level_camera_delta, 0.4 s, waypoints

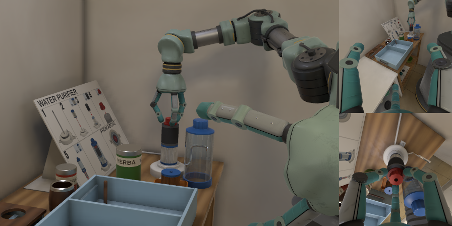R 15 316 1288, 0 100 1, 96 0 -29, 41, tips 0 -28 146, 24 15 146, -25 15 147. L 108 143 435, -37 28 89, 83 -34 45, 142, tips 0 82 147, 71 -41 147, -71 -41 147. Base. Camera 498, 1 22 97, 100 -4 0

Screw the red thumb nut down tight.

R500500500499377500499t500500500i500500500m500500500 L500500500500500500500 B500500500
